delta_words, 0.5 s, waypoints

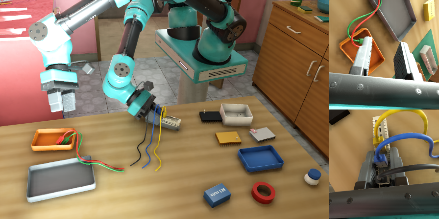R 17 611 760, 82 48 -31, -36 0 -93, 20. L -265 502 653, 20 74 -65, -47 -51 -72, 38. Camera 639, 4 60 80, 100 -6 0

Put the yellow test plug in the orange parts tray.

R right 1 down 5 away 1 tipaway 0 close 20 L right 94 up 82 near 21 tipnear 5 cw 14 tipright 5 close 25
